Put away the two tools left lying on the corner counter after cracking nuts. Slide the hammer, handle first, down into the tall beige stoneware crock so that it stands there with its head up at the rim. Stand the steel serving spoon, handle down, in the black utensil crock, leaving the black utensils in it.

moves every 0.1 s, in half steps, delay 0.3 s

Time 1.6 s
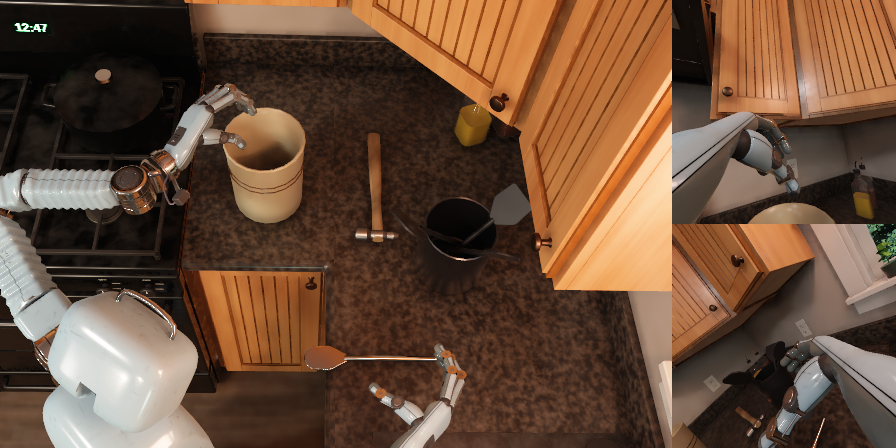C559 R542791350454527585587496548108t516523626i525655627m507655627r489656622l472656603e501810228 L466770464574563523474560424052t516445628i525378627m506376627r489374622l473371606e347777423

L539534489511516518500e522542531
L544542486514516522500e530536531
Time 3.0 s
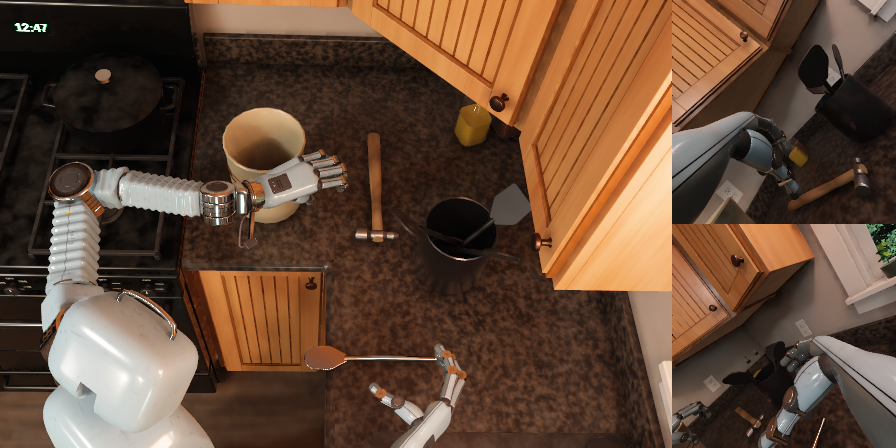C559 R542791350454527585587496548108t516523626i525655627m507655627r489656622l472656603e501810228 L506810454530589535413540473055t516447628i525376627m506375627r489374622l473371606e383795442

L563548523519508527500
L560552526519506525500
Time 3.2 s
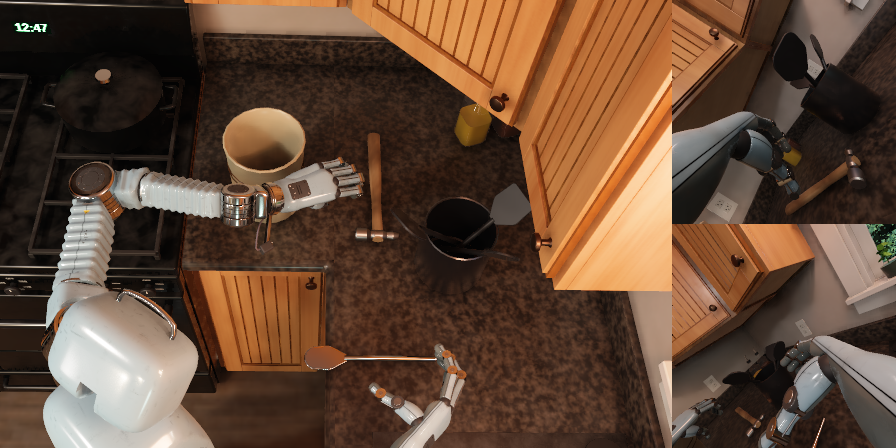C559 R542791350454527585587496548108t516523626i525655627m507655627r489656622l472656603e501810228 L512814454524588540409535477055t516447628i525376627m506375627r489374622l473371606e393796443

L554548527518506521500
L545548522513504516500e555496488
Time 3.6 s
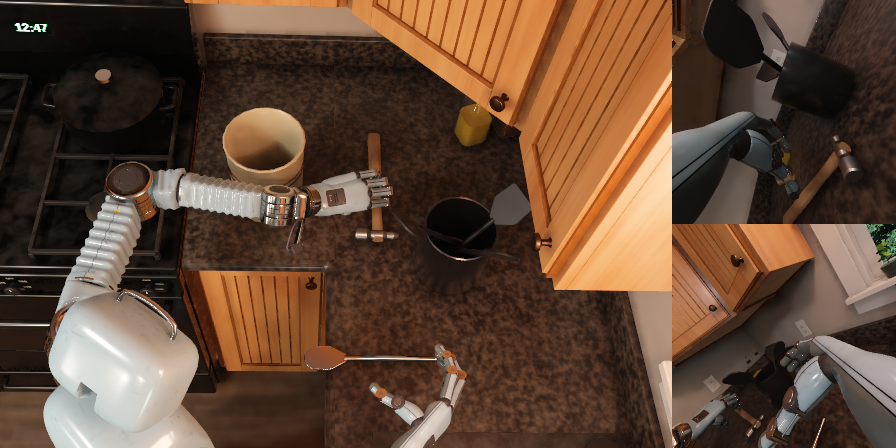C559 R542791350454527585587496548108t516523626i525655627m507655627r489656622l472656603e501810228 L526825459508585552402517487055t516447628i525376627m506375627r489374622l473371606e410794442

L517536513505500505500e525498491
L508524509e513500496
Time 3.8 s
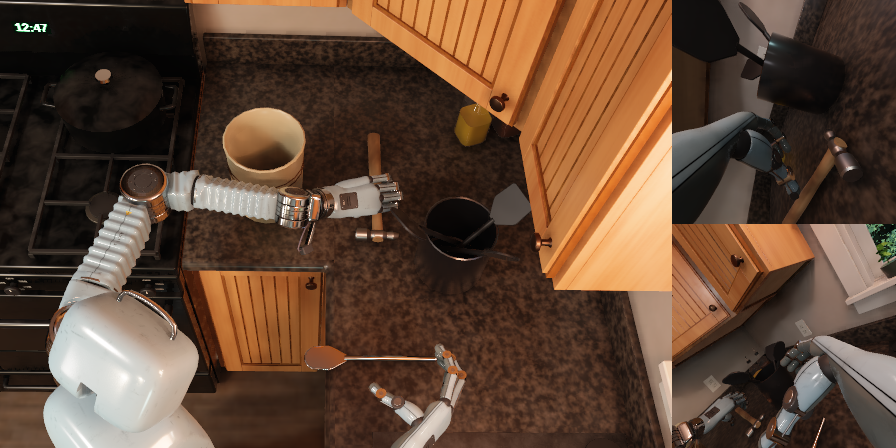C559 R542791350454527585587496548108t516523626i525655627m507655627r489656622l472656603e501810228 L531831461504582557401511491055t516447628i525376627m506375627r489374622l473371606e417794441

Le502500500
hold
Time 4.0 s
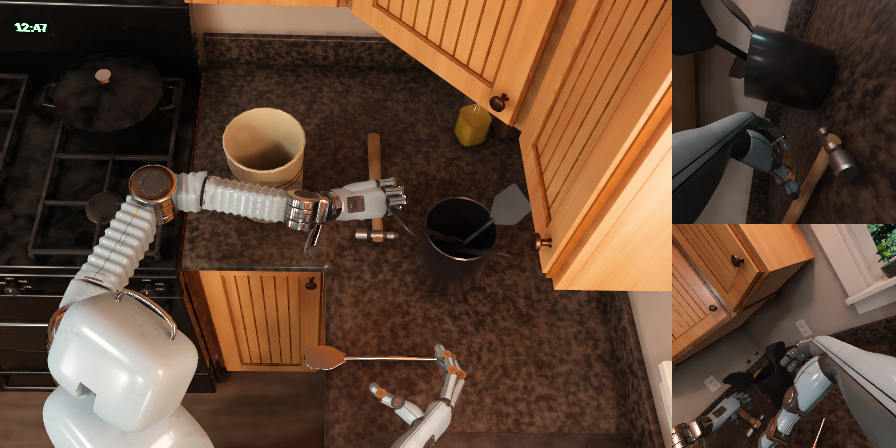C559 R542791350454527585587496548108t516523626i525655627m507655627r489656622l472656603e501810228 L534835463501580560401507492055t516447628i525376627m506375627r489374622l473371606e421792439

hold
L508512499500500502500t500495500i500505500m500505500r500505500l500505500
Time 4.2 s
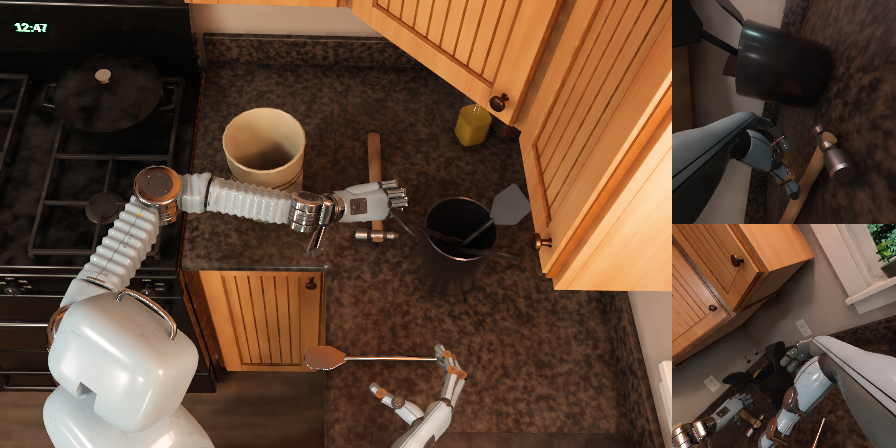C559 R542791350454527585587496548108t516523626i525655627m507655627r489656622l472656603e501810228 L535838464500580560400506492055t516447628i525376627m506375627r489374622l473371606e423792439

L516526497503500504500
L512536500t500499500i500501500m501500500r500504500l500505500
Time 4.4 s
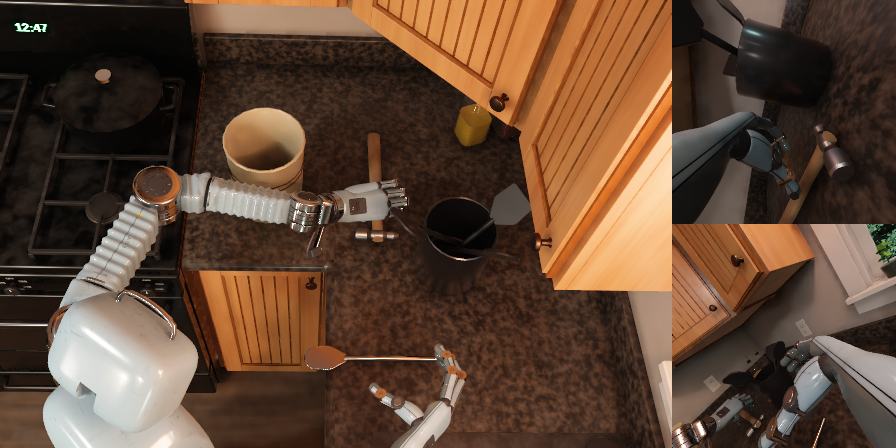C559 R542791350454527585587496548108t516523626i525655627m507655627r489656622l472656603e501810228 L535838464500580560400506492055t516447628i525376627m506375627r489374622l473371606e423792439

L505540503t500496500i500503500m500501500l500502500
L499536506t500501500i500501500r500501500
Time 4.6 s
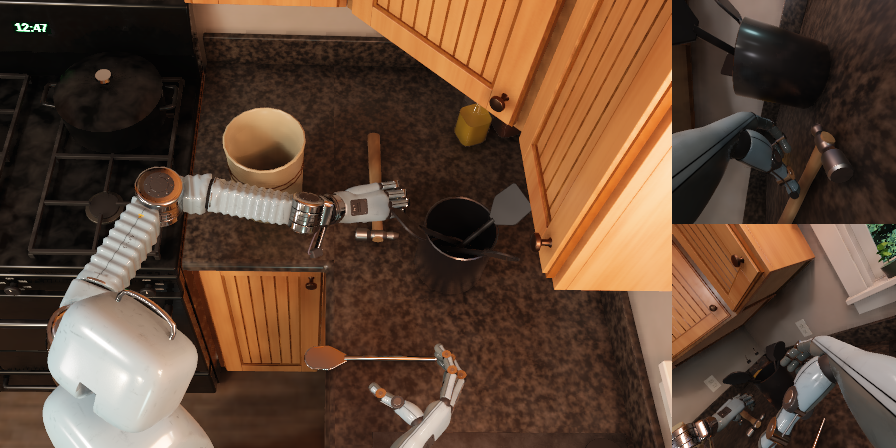C559 R542791350454527585587496548108t516523626i525655627m507655627r489656622l472656603e501810228 L536840464499580561400505492050t516444628i525378627m506378627r489377622l473374606e424793438

L499528504t500496500i500504500m500503500
L499524504t500491499i499506499m500504499
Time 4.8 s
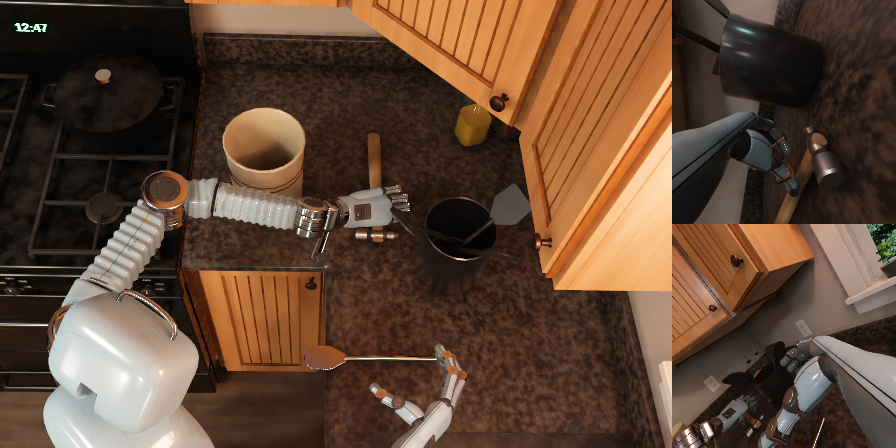C559 R542791349454527585587496548108t516523626i525655627m507655627r489656622l472656603e501810228 L538844464499579561400504492048t516443628i525379627m507378627r489379622l473377606e426795437

L499520504t500499500i500501500m500501500
L498510502i500497500
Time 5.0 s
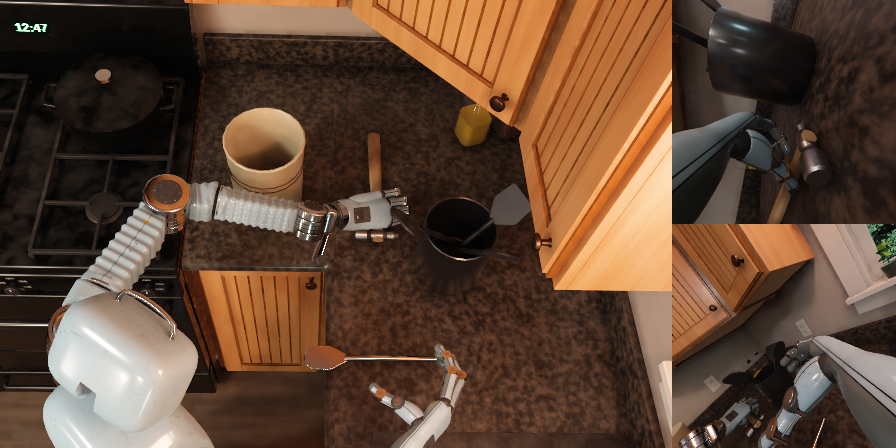C559 R542791350454527585587496548108t516523626i525655627m507655627r489656622l472656603e501810228 L538847465499579561400505492045t516442628i525381627m507379627r489380622l473377606e427797437

Lt500505500
Li501495501
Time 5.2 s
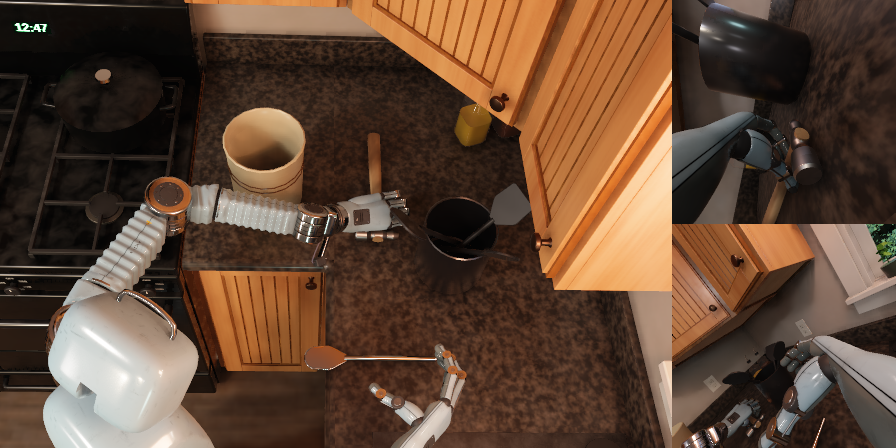C559 R542791350454527585587496548108t516523626i525655627m507655627r489656622l472656603e501810228 L538850465499579561400505492040t516439628i525384627m507381627r489380622l473377606e427799437

Li501496501
Lt500495499i501504501m500505500r500505500l500505500
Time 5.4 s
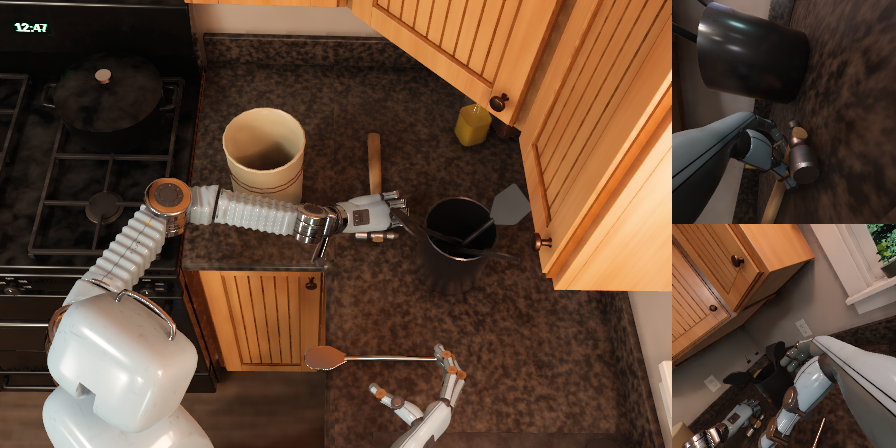C559 R542791349454527585587496548108t516523626i525655627m507655627r489656622l472656603e501810228 L538851465499579561400505492040t516439628i524384627m507381627r489380622l473377606e427800437

L498506500
Lt500495499m500505500r500505500l500505500
Lt500495499i500505500m500505500r500505500l500505500
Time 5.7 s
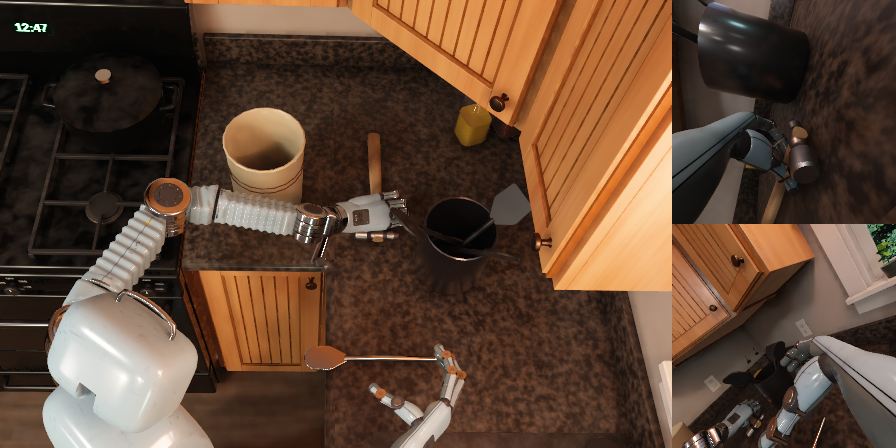C559 R542791349454527585587496548108t516523626i525655627m507655627r489656622l472656603e501810228 L538851465499579561400505492043t516441627i525382627m507381627r489380622l473377606e427800437

Lt500498501i500505500m500505500r500505500l500505500
L498506500t500501500i500505500m500505500r500505500l500505500
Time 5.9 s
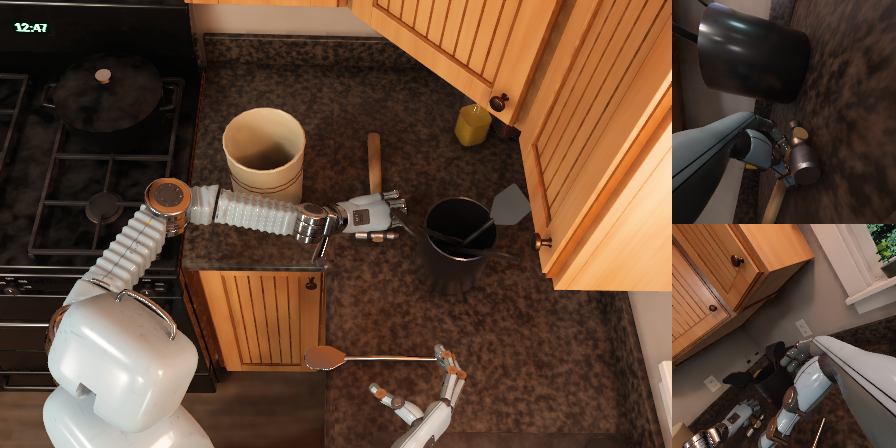C559 R542791349454527585587496548108t516523626i525655627m507655627r489656622l472656603e501810228 L538851465500579562400505492035t516436627i525384627m507385627r489384622l473382606e427800437

Li500505500m500505500r500505500l500505500
Lm500505500r500505500l500505500
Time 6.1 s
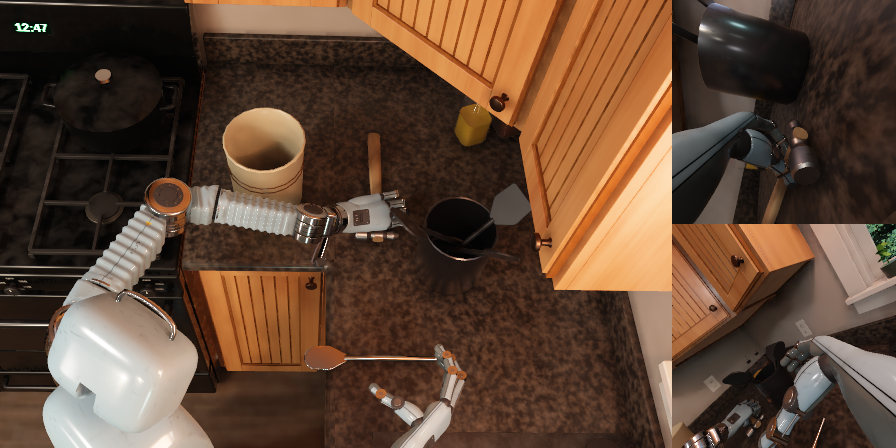C559 R542791349454527585587496548108t516523626i525655627m507655627r489656622l472656603e501810228 L538851465500579562400506492031t516434626i525385627m507387627r489386622l473384606e427800437

Li500505500m500505500r500505500l500505500
Lm500501500r500505500l500505500
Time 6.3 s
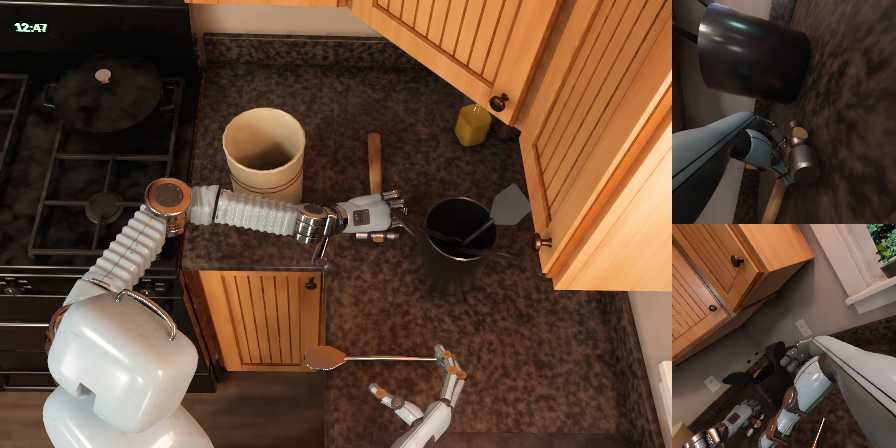C559 R542791349454527585587496548108t516523626i525655627m507655627r489656622l472656603e501810228 L538851465500579561400506492028t516434627i525388627m507391627r489390622l472387606e427800437

Li500504501r500505500l500505500
Li500504501r500505500l500505500
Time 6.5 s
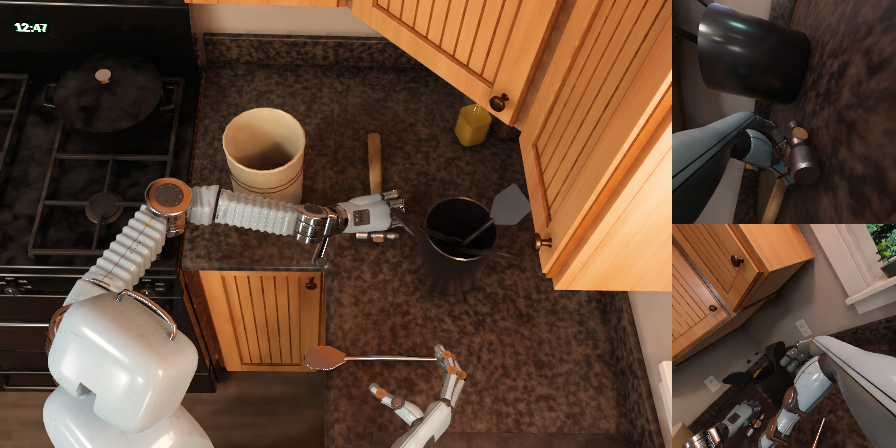C559 R542791349454527585587496548108t516523626i525655627m507655627r489656622l472656603e501810228 L538851465500579561400505492027t516435627i525390627m507394627r489393622l472391606e427800437

Li500504500r500505500l500505500
Li500505500r500505500l500505500
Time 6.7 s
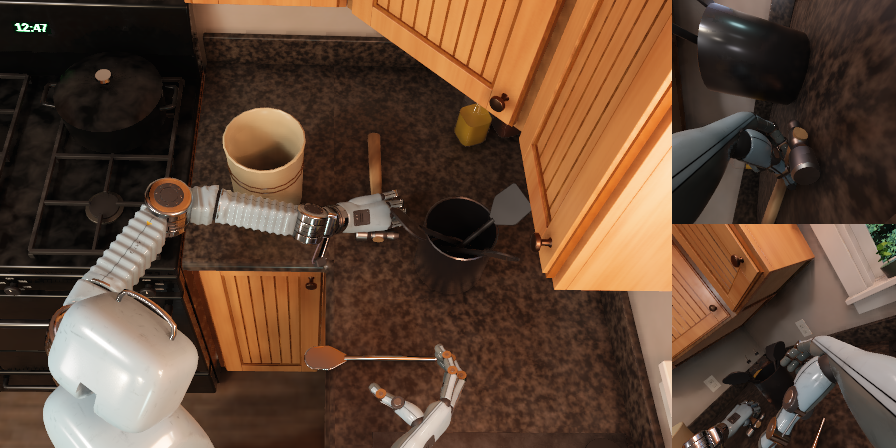C559 R542791349454527585587496548108t516523626i525655627m507655627r489656622l472656603e501810228 L538851465500579561400505493025t516435627i524392627m507395628r489396623l472394606e427800437

Lt500503499r500505500l500505500
Lt500492501i500501500m500501500r500497500l500497500
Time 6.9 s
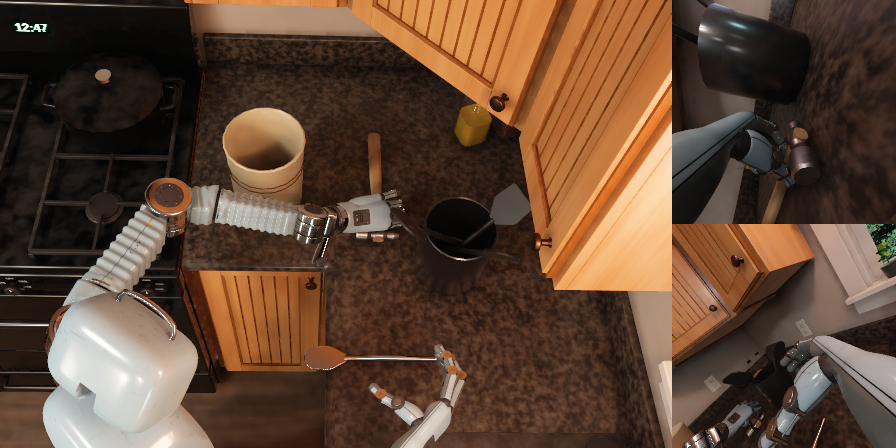C559 R542791349454527585587496548108t516523626i525655627m507655627r489656622l472656603e501810228 L538851465500579561400505493022t516433629i524394627m507394628r489400623l472398606e427800437

Lt501480496i500505499m500504499
Lt502474491i499510497m500506498
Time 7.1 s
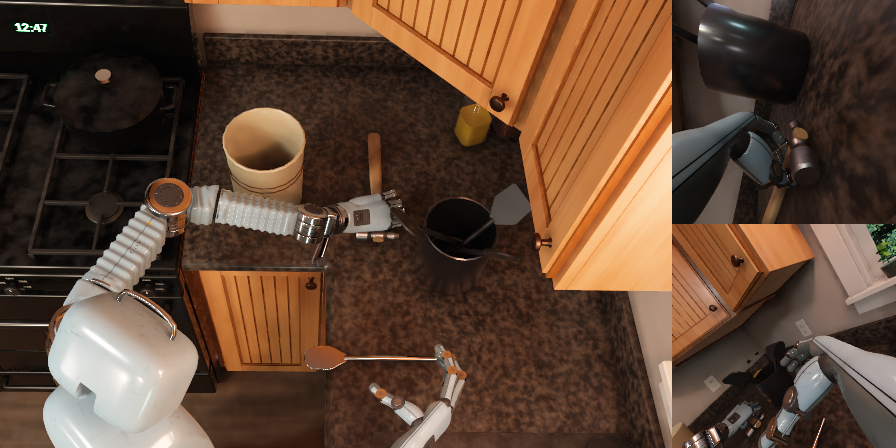C559 R542791349454527585587496548108t516523626i525655627m507655627r489656622l472656603e501810228 L538851465500579561400505493023t516435627i524396627m507395627r489403622l472401606e427800437

Lt502477490i499513497m500507498
Li498515496m499510497r500501500
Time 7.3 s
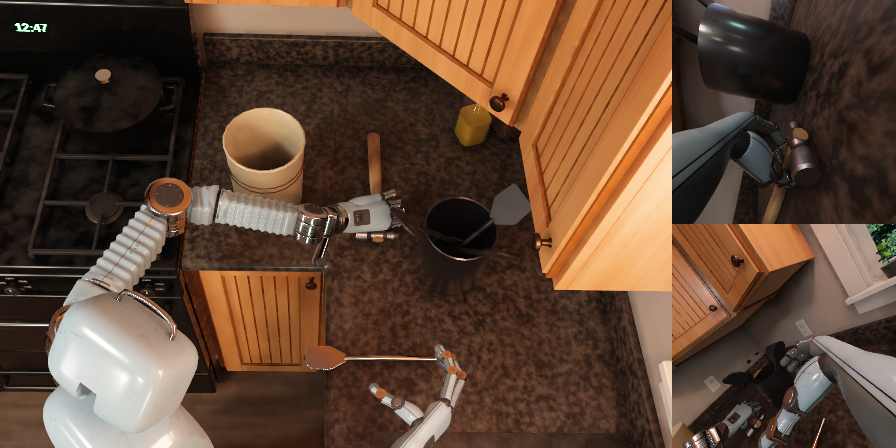C559 R542791349454527585587496548108t516523626i525655627m507655627r489656622l472656603e501810228 L538851465500579561400505492020t516432628i524396627m507395627r489402623l472400606e427800437

Lm499511497
L498506500
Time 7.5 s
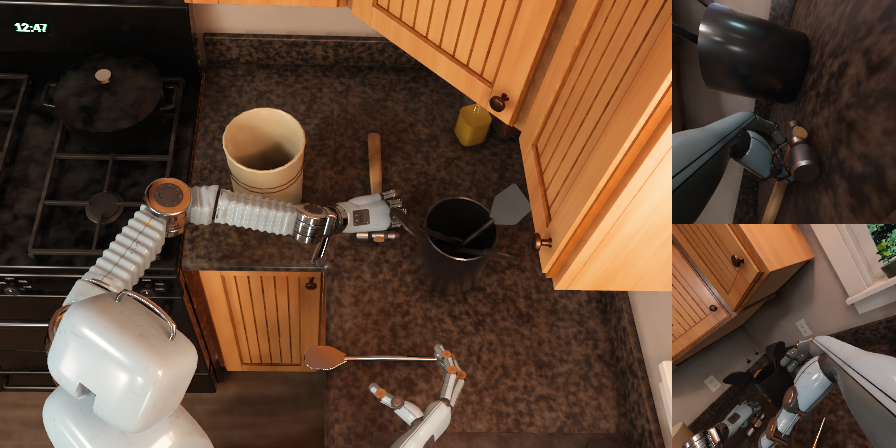C559 R542791350454527585587496548108t516523626i525655627m507655627r489656622l472656603e501810228 L538851465500579561400505492017t516427627i525394627m507393627r489400623l472397606e427800437

hold
L496504503
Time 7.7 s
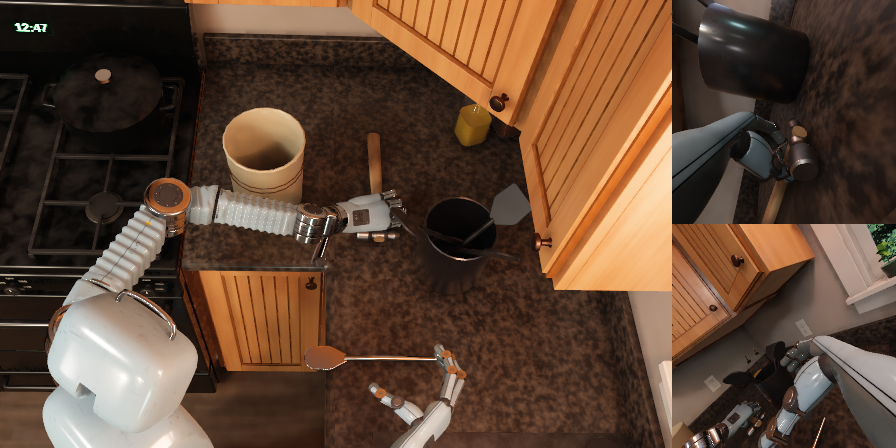C559 R542791350454527585587496548108t516523626i525655627m507655627r489656622l472656603e501810228 L538851465500579562400506492016t516427627i525394627m507393627r489400623l472397606e427800437

L498490502
L498474502501498504500e504470501
L498448500500494500500e502452502
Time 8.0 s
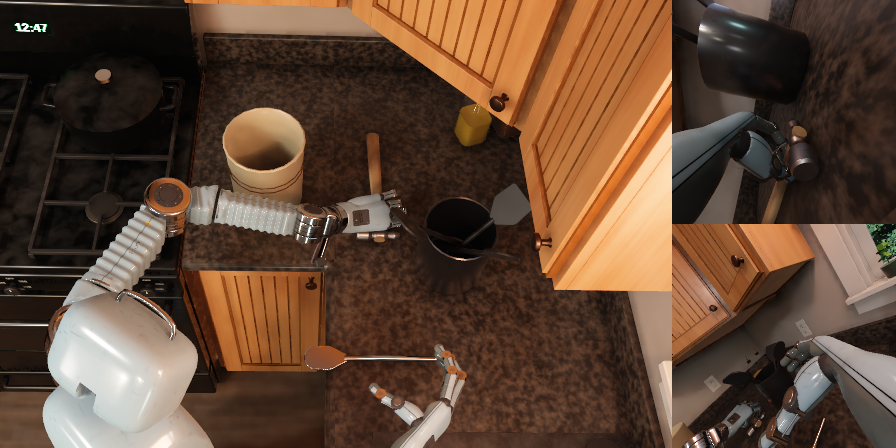C559 R542791349454527585587496548108t516523626i525655627m507655627r489656622l472656603e501810228 L538851465500579561400506493016t516427627i524395627m506394627r489401623l472397606e427800437

L495430497497492496500
L492416491497486492500
